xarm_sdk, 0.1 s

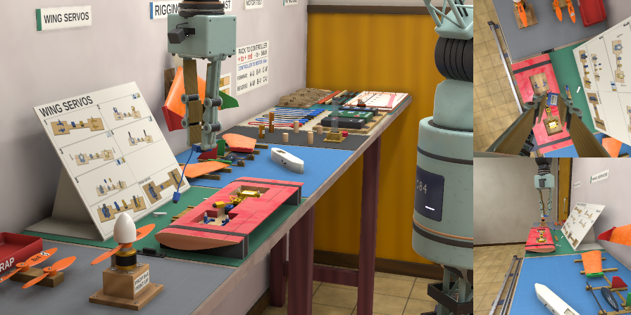R 772 154 199, 1 0 -100, 44 -90 1, 30. Base. Camera 1166 1566 504, -31 -92 -23, -95 31 0
arm.set_servo_cartesian([771.7, 154.3, 198.9, 179.6, -0.5, 25.8])
arm.set_gripper_position(145)
base.move(0.0, 0.0, 0.0)

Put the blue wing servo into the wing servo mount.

arm.set_servo_cartesian([745.8, 161.9, 210.9, 179.9, 0.0, 5.8])
arm.set_gripper_position(128)
